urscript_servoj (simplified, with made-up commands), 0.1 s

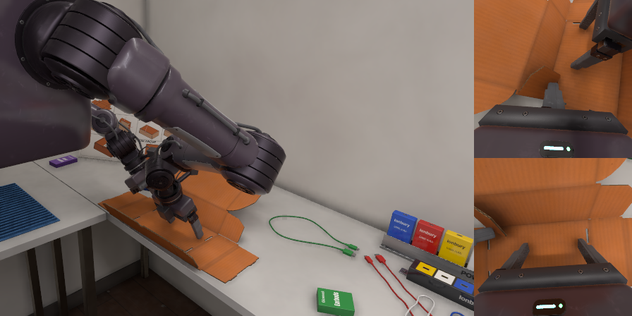R joints 51 25 -92 96 -52 -58 139, 431 -28 818, 43 1 -90, 2 -100 0, 100. L joints 52 52 -94 99 -21 -10 34, 463 92 834, 32 -54 -78, -95 -19 -26, 0. Torso joints 819. Base. Camera -207 -679 1387, 74 57 -37, 63 -77 8
right: servoj([0.8873, 0.4397, -1.6103, 1.6731, -0.9017, -1.0204, 2.4224])
right: rq_move(24)
left: servoj([0.9052, 0.9012, -1.6385, 1.7265, -0.3695, -0.1829, 0.5930])
left: rq_move(255)
set_torso([0.819])
set_base([0.000, 0.000, 0.0000])

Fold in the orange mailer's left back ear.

right: servoj([0.8852, 0.4377, -1.6308, 1.6485, -0.8668, -1.0030, 2.4056])
right: rq_move(23)
left: servoj([0.8979, 0.8525, -1.6308, 1.6773, -0.3520, -0.1912, 0.5924])
set_torso([0.818])
set_base([0.000, 0.000, -0.0001])
